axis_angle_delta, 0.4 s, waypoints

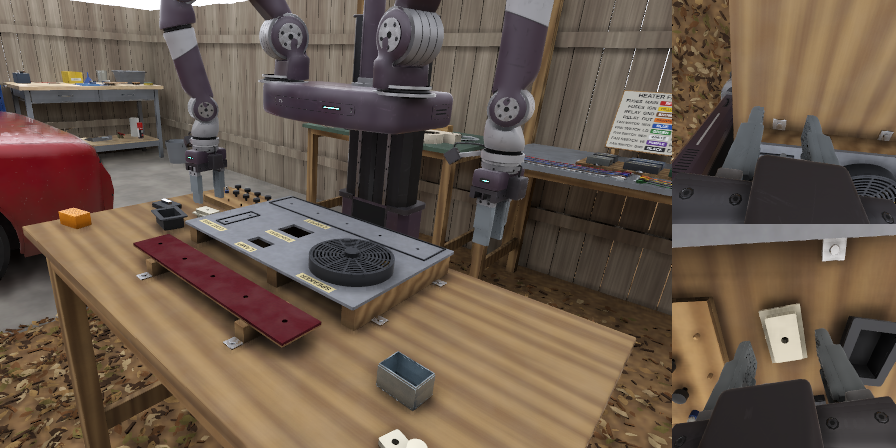R 251 -266 69, 0 2 -100, 99 14 0, 58. L 103 431 134, 0 0 -100, 100 -6 0, 38. Base. Camera 834 717 413, -70 -63 -35, -68 73 5

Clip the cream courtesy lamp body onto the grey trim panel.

right position: 0.1 -0.9 -1.8; rotation: -0.99 0.09 0.07 0.7
left position: 0.0 0.0 0.0; rotation: 0.47 0.88 0.00 0.1
base: 0.0 0.0 0.0
